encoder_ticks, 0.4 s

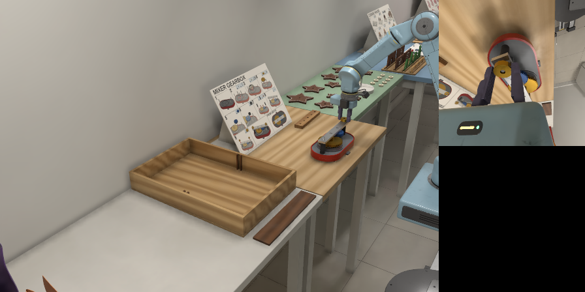R joints 24 24 21 114 -25 52 -90, 496 -58 956, -1 0 -100, -99 16 1, 29. Torso joints 488. Base. Camera -121 1568 1702, 56 -70 -46, -79 -61 -4
2318,2321,2283,3348,1758,2635,1019,29,488,0,0,2048

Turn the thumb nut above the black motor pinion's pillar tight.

2191,2316,2143,3337,1839,2629,1539,20,488,0,0,2048
